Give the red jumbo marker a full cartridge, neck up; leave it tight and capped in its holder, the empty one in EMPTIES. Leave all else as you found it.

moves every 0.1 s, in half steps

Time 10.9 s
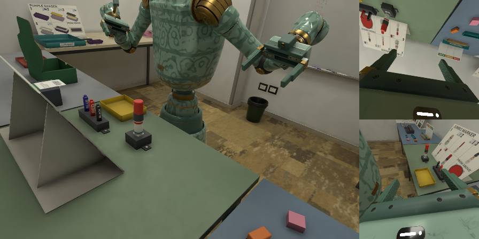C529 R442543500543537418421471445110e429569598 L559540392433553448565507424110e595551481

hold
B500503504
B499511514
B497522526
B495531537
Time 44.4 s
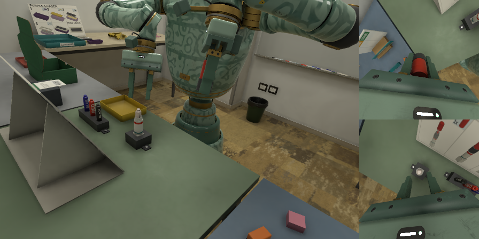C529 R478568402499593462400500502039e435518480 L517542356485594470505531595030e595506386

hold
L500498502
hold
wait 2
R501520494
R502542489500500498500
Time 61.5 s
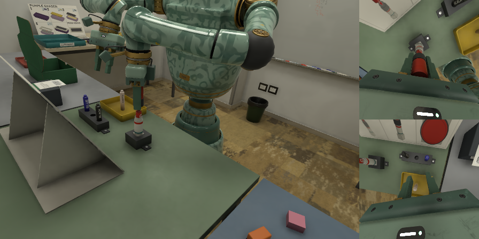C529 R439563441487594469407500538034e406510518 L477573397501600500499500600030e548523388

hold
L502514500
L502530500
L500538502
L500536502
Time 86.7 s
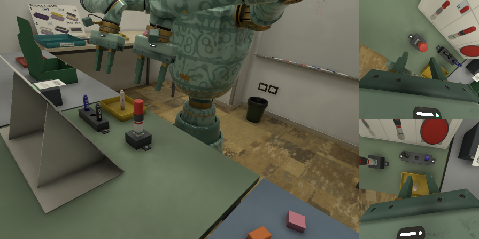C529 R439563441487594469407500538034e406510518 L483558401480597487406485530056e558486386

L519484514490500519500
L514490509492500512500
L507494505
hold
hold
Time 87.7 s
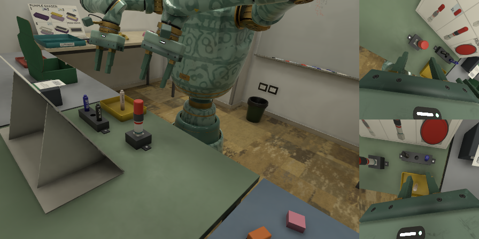C529 R439563441487594469407500538034e406510518 L485556403473595482407480531056e564485385

done
